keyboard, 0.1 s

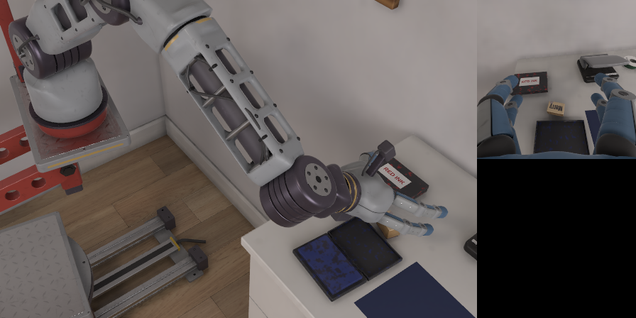R 266 656 569, 75 50 44, 51 0 -86, 121, tips 18 -69 147, 18 68 147, -18 68 147, -18 -68 147. Base. Camera 762, 0 71 70, 100 0 0

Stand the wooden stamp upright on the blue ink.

> f3 w1 x2 thumb 0 3 0 middle 0 -1 0 ring 0 1 0
